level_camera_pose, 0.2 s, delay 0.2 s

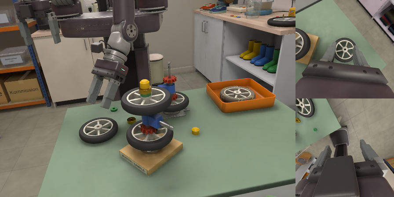R -368 133 763, 0 100 0, -99 0 13, 94. L -169 288 577, -40 76 -51, -79 0 62, 53. Camera 394, -4 45 89, 100 9 0
R408533441500600500401500513094 L458572394460576449421500562053

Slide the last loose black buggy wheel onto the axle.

L453582393458576450424500565053
